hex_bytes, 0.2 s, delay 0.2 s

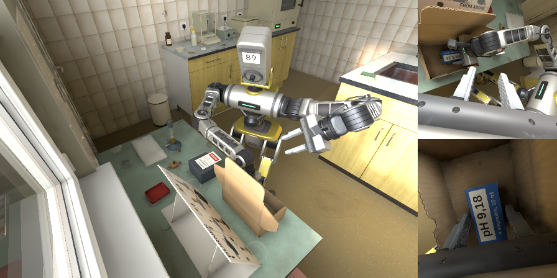R 145 776 540, 14 97 -21, -81 -1 -58, 61. L 244 469 536, -61 71 35, -8 -50 86, 40. Base. Camera 831, -3 63 78, 100 4 0

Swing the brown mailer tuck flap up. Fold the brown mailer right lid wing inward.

8437EE678800800800716800800800800800800A2E800800800
